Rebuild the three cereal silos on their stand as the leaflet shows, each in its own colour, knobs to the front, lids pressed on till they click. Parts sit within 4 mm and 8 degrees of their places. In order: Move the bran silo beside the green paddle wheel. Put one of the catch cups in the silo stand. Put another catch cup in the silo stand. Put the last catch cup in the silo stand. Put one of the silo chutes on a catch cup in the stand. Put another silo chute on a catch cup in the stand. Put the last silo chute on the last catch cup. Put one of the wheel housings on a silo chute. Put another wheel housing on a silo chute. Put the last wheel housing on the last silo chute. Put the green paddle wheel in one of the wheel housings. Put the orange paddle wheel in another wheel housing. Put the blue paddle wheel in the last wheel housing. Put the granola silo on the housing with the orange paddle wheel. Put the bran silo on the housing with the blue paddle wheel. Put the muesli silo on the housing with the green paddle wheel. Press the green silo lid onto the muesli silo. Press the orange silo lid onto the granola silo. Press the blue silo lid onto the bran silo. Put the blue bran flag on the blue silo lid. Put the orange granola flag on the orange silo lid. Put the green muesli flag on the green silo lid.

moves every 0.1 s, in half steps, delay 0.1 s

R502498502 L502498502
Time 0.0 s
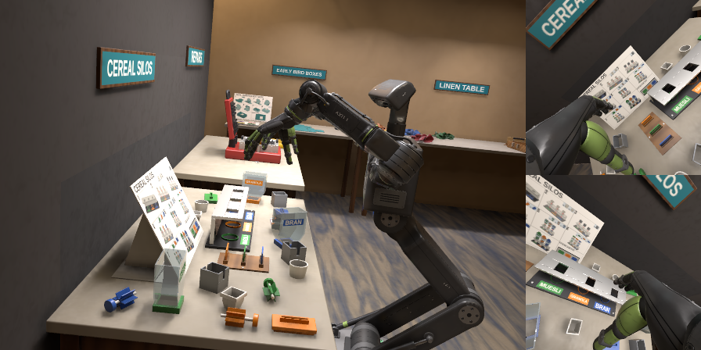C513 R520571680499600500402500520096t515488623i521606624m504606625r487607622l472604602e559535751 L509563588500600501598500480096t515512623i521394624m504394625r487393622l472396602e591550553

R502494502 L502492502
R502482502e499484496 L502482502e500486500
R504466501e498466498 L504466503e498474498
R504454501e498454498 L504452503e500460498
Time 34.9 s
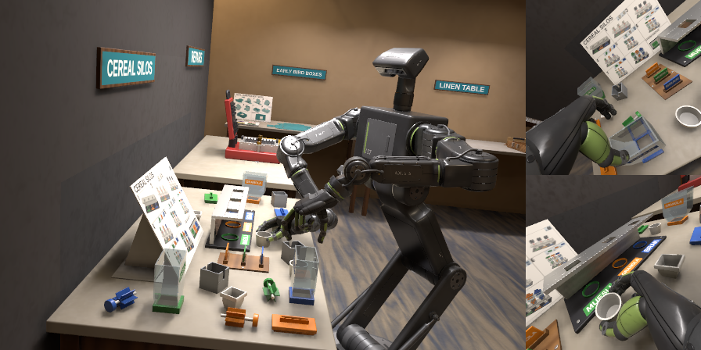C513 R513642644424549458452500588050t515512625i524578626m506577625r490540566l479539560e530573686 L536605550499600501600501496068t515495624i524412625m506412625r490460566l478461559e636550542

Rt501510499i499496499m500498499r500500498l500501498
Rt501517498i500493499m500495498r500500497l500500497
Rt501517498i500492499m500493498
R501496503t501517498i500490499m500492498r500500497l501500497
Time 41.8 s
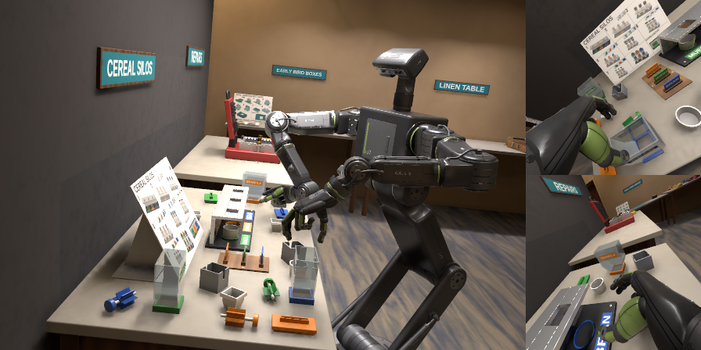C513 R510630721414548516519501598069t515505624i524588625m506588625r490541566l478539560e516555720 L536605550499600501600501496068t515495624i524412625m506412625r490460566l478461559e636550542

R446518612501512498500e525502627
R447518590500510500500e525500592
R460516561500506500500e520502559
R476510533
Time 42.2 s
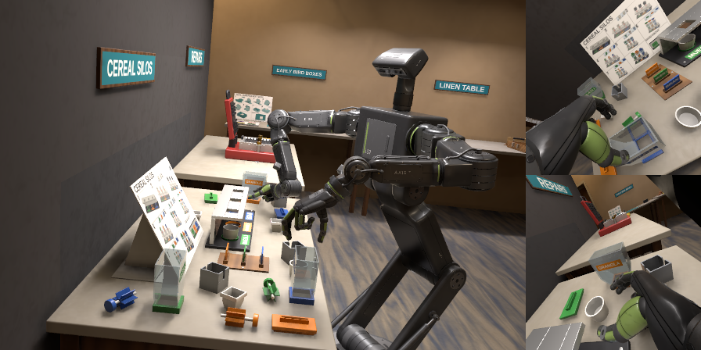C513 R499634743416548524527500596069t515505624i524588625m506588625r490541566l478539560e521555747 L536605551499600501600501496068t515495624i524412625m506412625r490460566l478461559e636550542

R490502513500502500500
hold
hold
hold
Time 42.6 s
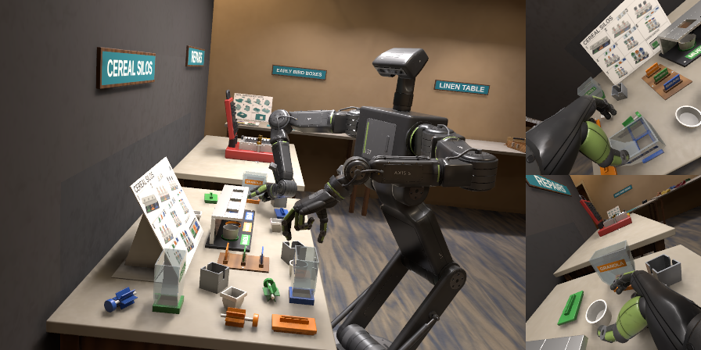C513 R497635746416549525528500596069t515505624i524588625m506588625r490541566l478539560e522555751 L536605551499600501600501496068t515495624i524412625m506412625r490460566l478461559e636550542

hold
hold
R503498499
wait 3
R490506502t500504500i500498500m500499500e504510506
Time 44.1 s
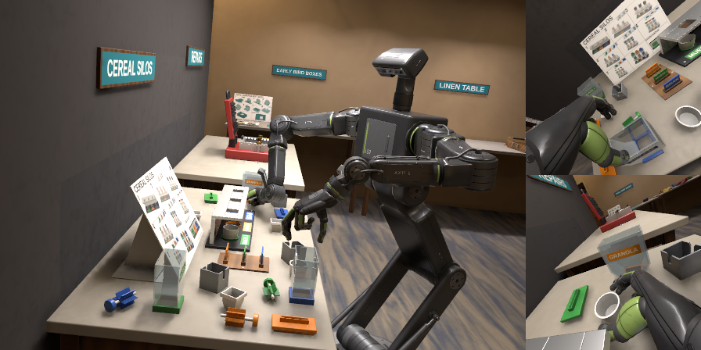C513 R486642748416548525528500596065t515507624i524587625m506587625r490540566l479539560e524561753 L536605551499600501600501496068t515495624i524412625m506412625r490460566l478461559e636550542

hold
hold
hold
Rt500505500i500495500m500495500
hold
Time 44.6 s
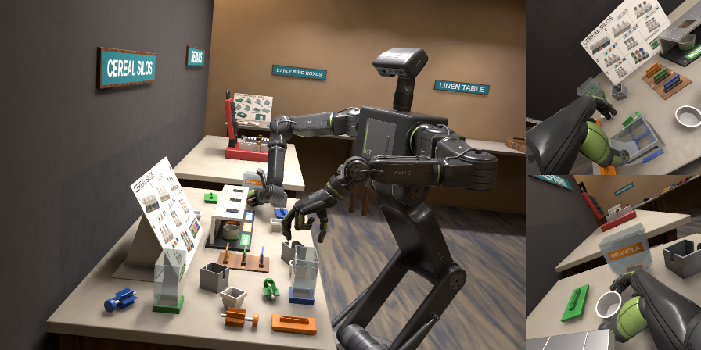C513 R485643749416549525528500596065t515507624i524587625m506587625r490540566l479539560e524561753 L536605551499600501600501496068t515495624i524412625m506412625r490460566l478461559e636550542

Rt500505500i500495500m500495500
Rt500505500i500495500m500495500
Ri500495500m500495500
Rt500499500i500499500m500495500
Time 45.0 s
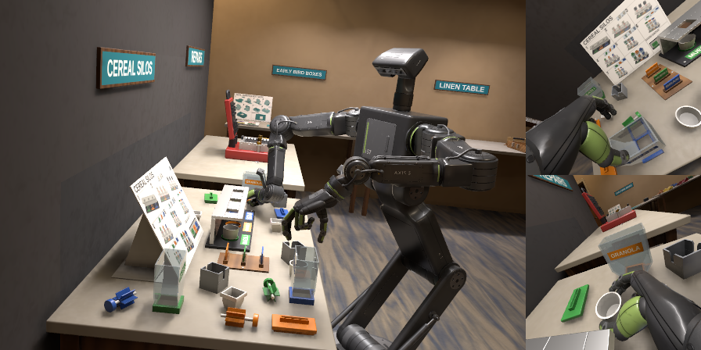C513 R485643749416549525528500596052t515513624i524580625m506580625r490540566l479539560e524561753 L536605551499600501600501496068t515495624i524412625m506412625r490460566l478461559e636550542

Rm500495500
Rt500501500m501500500
Rt500508500i499497500m500499500r500500499l500500499
Rt501515499i499494500m500497499r500500497l500500498
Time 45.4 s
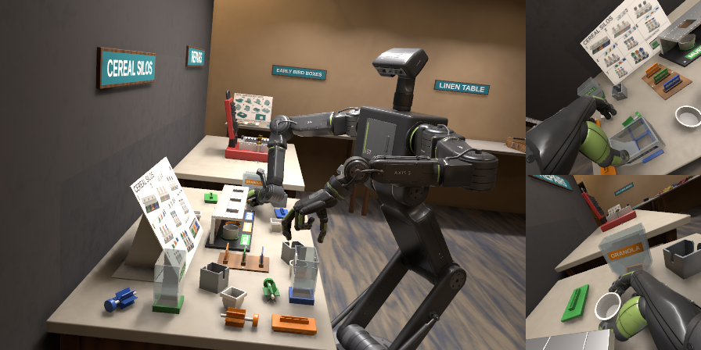C513 R485642749416549525528500596052t515512624i524579625m506577625r490540566l479539560e524561753 L536605551499600501600501496068t515495624i524412625m506412625r490460566l478461559e636550542

Rt501517498i499492499m500493498l501500497
Ri500491499r500500497
R501496503t501516498i500490499m500491498r500500497l501501497
R504488502r500500497
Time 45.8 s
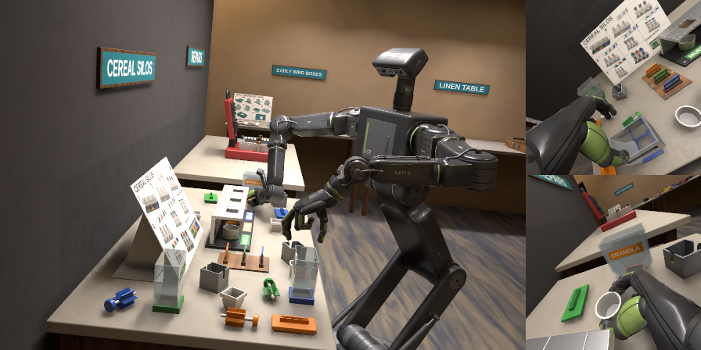C513 R485642749416549525528500596048t515515625i524578625m507577625r490540563l479539557e524561753 L536605551499600501600501496068t515495624i524412625m506412625r490460566l478461559e636550542

R514480504500498500500i499491499r500500497l500500498
R534476508500494500500t501517497r500501497l500500498
R553476499499490502500
R571480479499488502500r500501497l500501498
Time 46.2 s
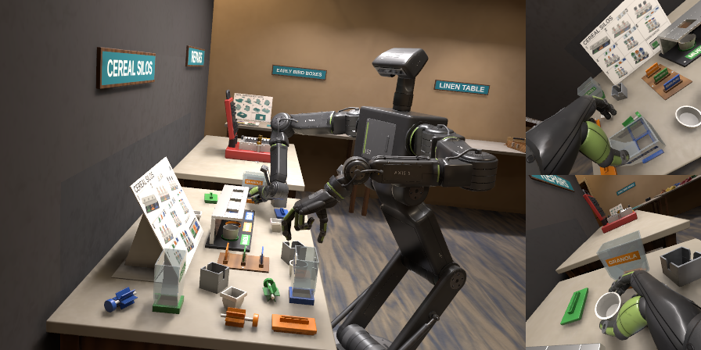C513 R488639750416549523526500597048t515514625i524578625m507576625r490540560l479540554e525559756 L536605551499600501600501496068t515495624i524412625m506412625r490460566l478461559e636550542

R577484449502486501500
R573484419502484501500e480526445
R566484400500482500500r500501499l500501499e465516397
R560486395500482500500e458500352
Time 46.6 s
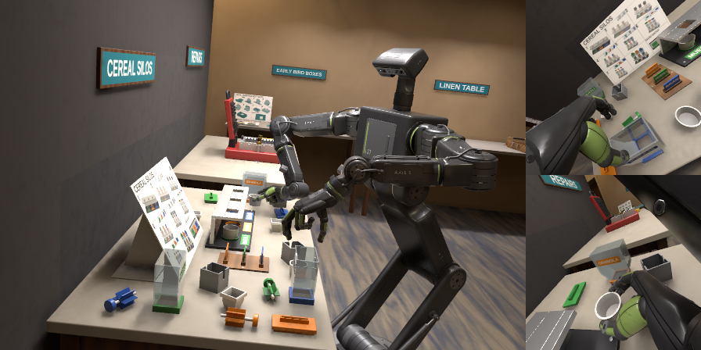C513 R506635736413548512514500599048t515514624i524578625m507576625r490541557l478541552e524562752 L536605551499600501600501496068t515495624i524412625m506412625r490460566l478461559e636550542

R538486403500484500500e470490355
R506490417500486500500r499501499e486490402
R471500441499488502500e494488449
R441510465499490502500
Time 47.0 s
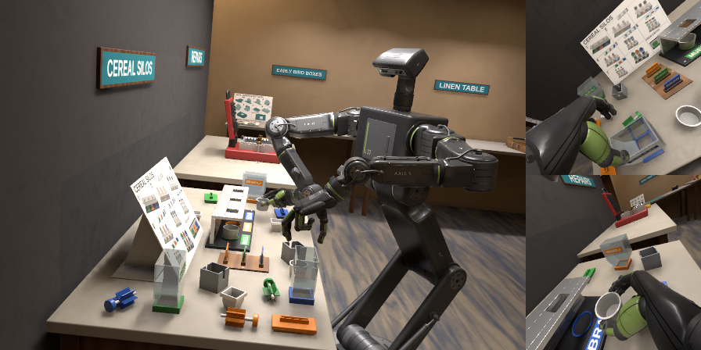C513 R511633715413548502502500600048t515514624i524578625m507576625r490542556l478541551e517561726 L536605550499600501600501496068t515495624i524412625m506412625r490460566l478461559e636550542

R435514484500494500500
R451512496
R476508500
R493504501
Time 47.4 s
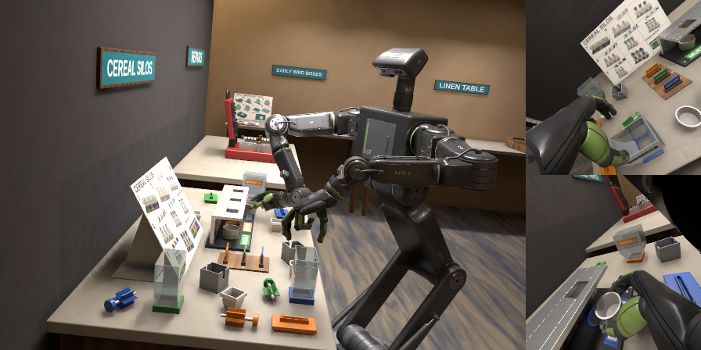C513 R499636712412548499498500600048t515514624i524578625m507576625r490542556l478541551e517558723 L536605551499600501600501496068t515495624i524412625m506412625r490460566l478461559e636550542

hold
R501498503
hold
R497498503
R488498503
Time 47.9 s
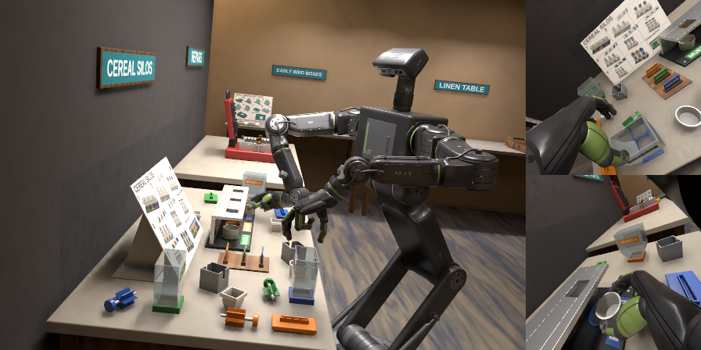C513 R499636712412548499498500600048t515514624i524578625m507576625r490542556l478541551e517558723 L536605551499600501600501496068t515495624i524412625m506412625r490460566l478461559e636550542

R474500504
R461500505
R456500505498500499500e500492515
R459500504
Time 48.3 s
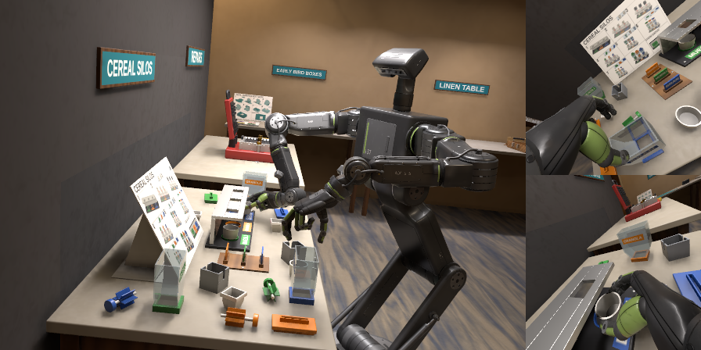C513 R493636712412548499498500600048t515514624i524578625m507576625r490542556l478541551e517557724 L536605550499600501600501496068t515495624i524412625m506412625r490460566l478461559e636550542

R470504504
R484508502
R495512502
R500510500
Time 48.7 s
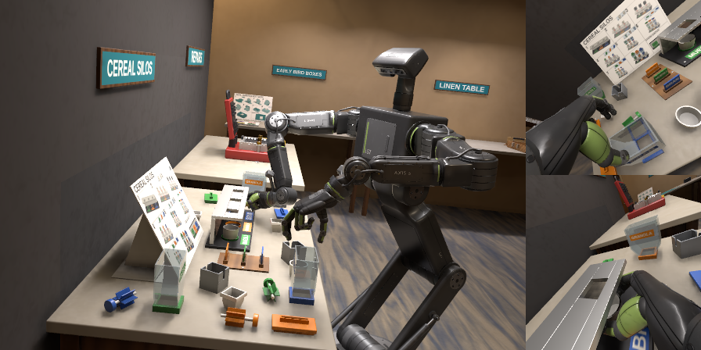C513 R486638712413549498498501600048t515514624i524578625m507576625r490542556l478541551e517556726 L536605551499600501600501496068t515495624i524412625m506412625r490460566l478461559e636550542

R502506501
hold
R501500503
hold
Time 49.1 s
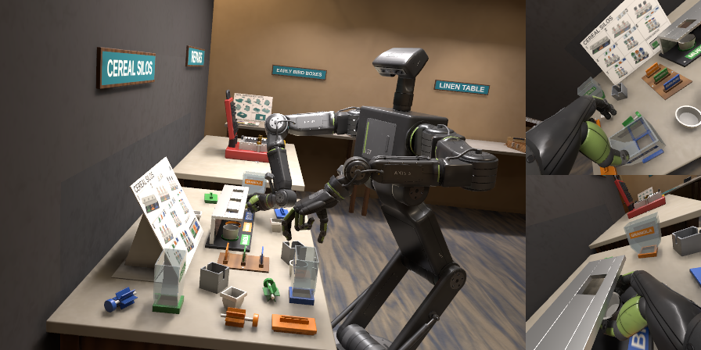C513 R486640712413549498498500600048t515514624i524578625m507576625r490542556l478541551e517558725 L536605551499600501600501496068t515495624i524412625m506412625r490460566l478461559e636550542

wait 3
R501498503
hold
hold
R500498504t501513498i499493499m499494499 L504498511499490497500
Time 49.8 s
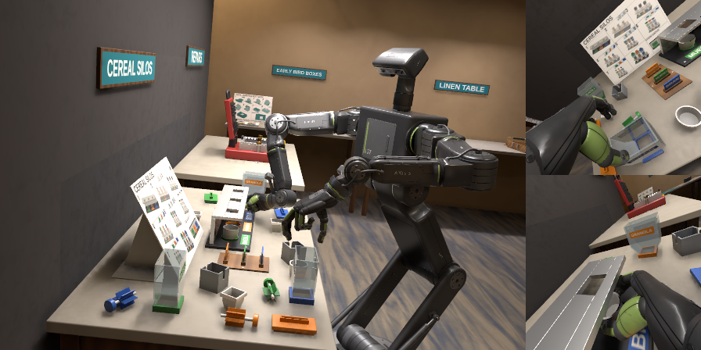C513 R486640712413549498498501600048t515514624i524578625m507576625r490542556l478541551e517558725 L536605551499600501600501496068t515495624i524412625m506412625r490460566l478461559e636550542

Rt500504500i500498500m500498500 L508498521501480494500
Rt500499500i500501500m500501500 L515496535502468490500
Rt500497500i500503500m500503500 L521496546503454488500
Rt500496500i500505500m500505500 L525496553504444495500
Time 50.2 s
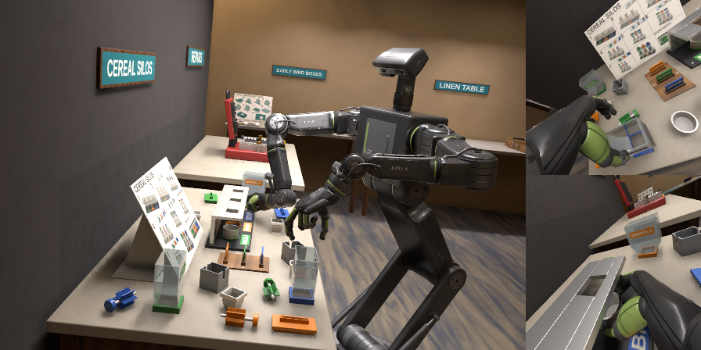C513 R486640713413549498498501600051t515512625i524579626m506577625r490542556l478541551e517557725 L538605556505600502599495515068t515495624i524412625m506412625r490460566l478461559e635549542

R504496502t500491500i500509500m500511500r500500503l500500503 L526498555506440507500e496496500
R512496503t500494500i500507500m500509500r500499504l500499503 L529502552508440517500e507502499
R523496503t500497500m500505500r500498507l501498506 L529504548511442525500
R540492504r500500504l501499503 L529508543514446532500
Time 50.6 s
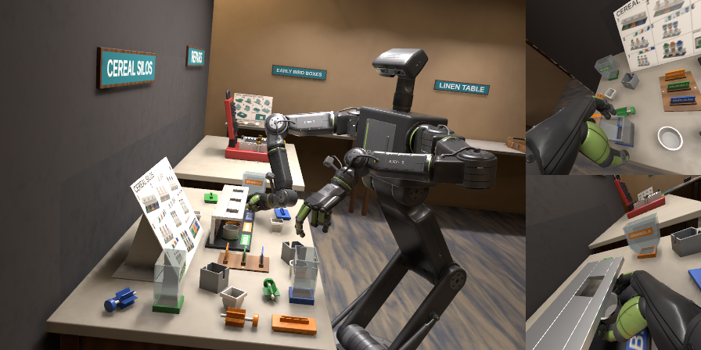C513 R487639713413549498498501600068t515505625i524588626m506588625r490542559l478541554e517558726 L544606567495600507583500556068t515495624i524412625m506412625r490460566l478461559e635549542

R557488505r500500503l500500503 L528510541516448538500
R567480506r500500502l500500502 L527514538519452541500
R572470506502500496500r500500502 L525516537520456544500
R565456511510500487500r500500502 L524524535522458545500
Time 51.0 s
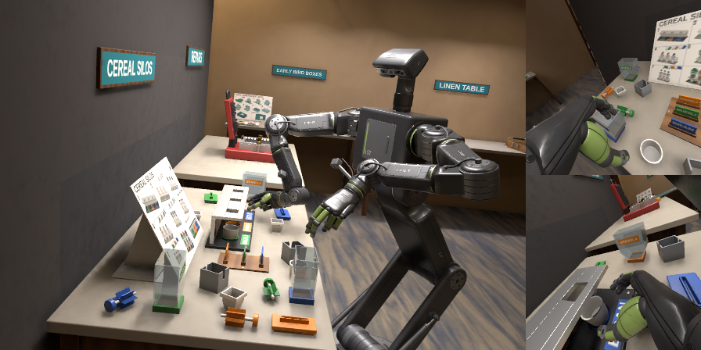C513 R500636714413549498498501600068t515505625i524588626m506588625r490541564l478540558e517559726 L548609575463592511554512583068t515495624i524412625m506412625r490460566l478461559e639555543

R554442517517498477500l501500501 L522534534523460547500
R535430524523494462500r500499501 L520552533523462547500
R516424527528492451500 L520564533524464545500
R503434523525490454500l500499501 L515564526518472539500
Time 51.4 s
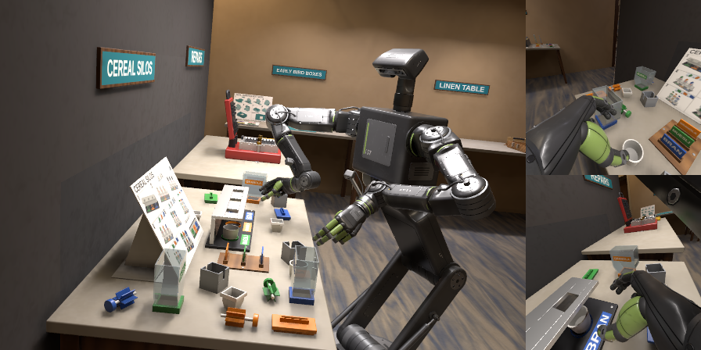C513 R510626717423564502495490599068t515505625i524588626m506588625r490541565l479540559e516550731 L551616581434575510527511596068t515495624i524412625m506412625r490460566l478461559e638568545

R495446517517488462500 L512558518513480530500e502568529
R489450515514486464500e522434558 L511556516511484525500e522574538
R481442513513480460500e537434580 L510552513509486519500e543580547
R470430513513472451500e556432601 L510546511506488516500e555578553
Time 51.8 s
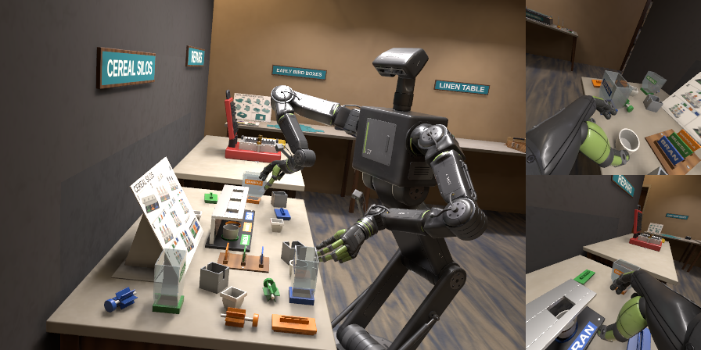C513 R510612722449586508478478595068t515505625i524588626m506588625r490540566l478539560e520531742 L553630586416554504507503600068t515495624i524412625m506412625r490460566l478461559e639584552

R457422509509460449500e571442610 L508530506504492511500e545554542
R447422505506452452500e576464606 L505512502
R436422500504446460500e567496591
R426424494504440467500e551522573
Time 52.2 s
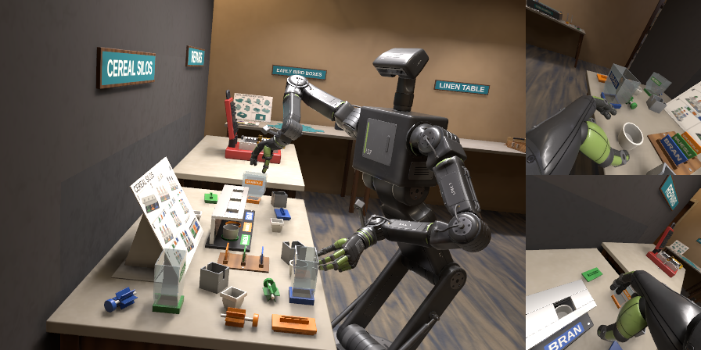C513 R501596723481598502444487582068t515505625i524588626m506588625r490540566l478539560e534519765 L554635587412548502502500600068t515495624i524412625m506412625r490460566l478461559e648596560

R419428490502438475500e531536549
R414434486502440481500e512536527
R429446488503450488500e500526511
R449462491502464495500e497514503
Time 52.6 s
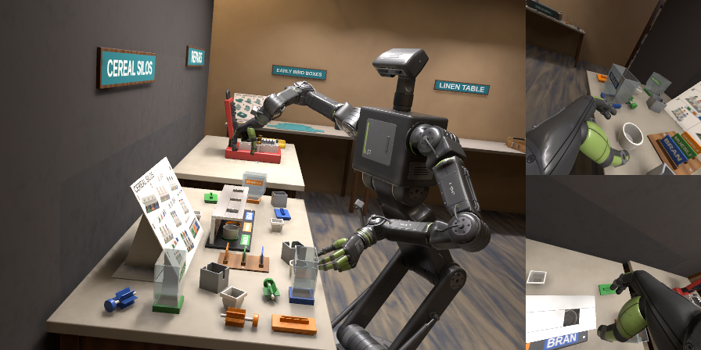C513 R483581721499600499413499549068t515505625i524588626m506588625r490540566l478539560e542525777 L554635587412548502502500600068t515495624i524412625m506412625r490460566l478461559e648595560

R473480492501478498500e496512500
R492492494e496508498
Re500500500
hold
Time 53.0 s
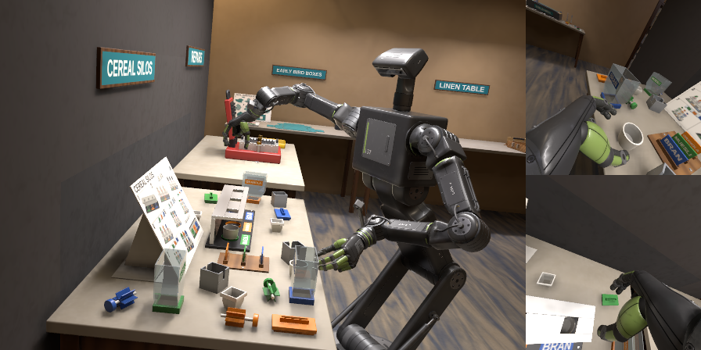C513 R478577720501600500407501537068t515505625i524588626m506588625r490540566l478539560e541527777 L554635587413548502502500600068t515495624i524412625m506412625r490460566l478461559e647595560

Lt500499500i500501500m500501500
L494500499t500496500i500502500m500502500
L480506500t500492500i499504500m500504500r500499498l501500499e500518515
R502498501 L467512501t500499500i500501500m499500500r500499500l501500500e500532529
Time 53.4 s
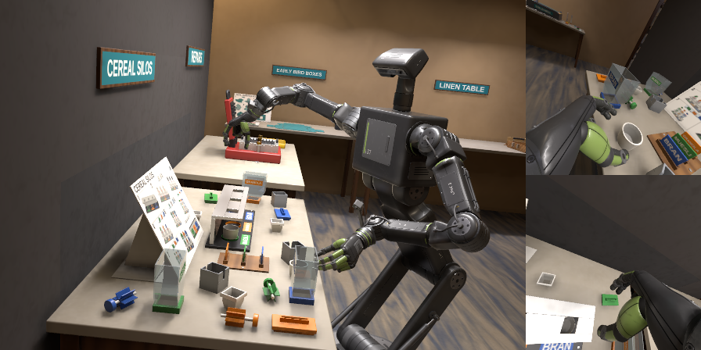C513 R478577720500600500407500537068t515505625i524588626m506588625r490540566l478539560e541527777 L553635587413548502502500600066t515494624i524413625m506413625r490460566l478461559e647596560

L456516500t500502500i500499500m500499500r500500501e495538535
L457518498l500500501e493538536
L465520500t500502500e494534534
L474516499e494526528
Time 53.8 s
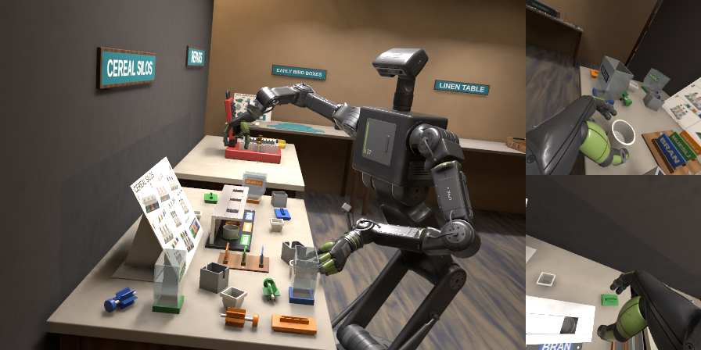C513 R478577720501600500407500537068t515505625i524588626m506588625r490540566l478539560e541527777 L543640587412548502502500600064t515492624i524413625m506414625r490460566l479461559e646603567

L482510501e497518521
L491506500e499510513
hold
hold
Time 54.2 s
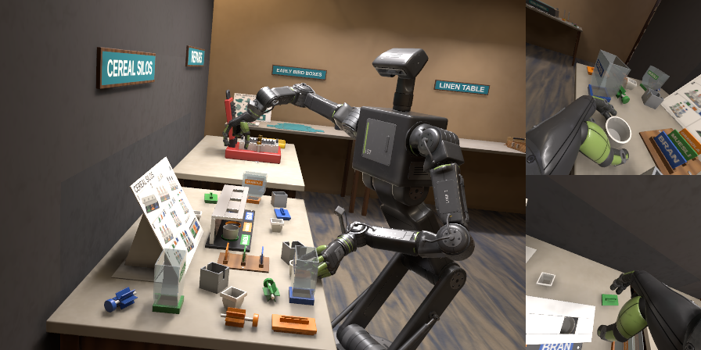C513 R478577720500600500407500537068t515505625i524588626m506588625r490540566l478539560e541527777 L539642587412548502503500600064t515493624i524413625m506413625r490460566l479461560e645608572

L503498499t500499500i500501500m500501500
Lt500495500i500505500m500505500
hold
Lt500496500i500505500m500505500
Lt500496500i500505500m500505500
Lt500496500i500505500m500505500
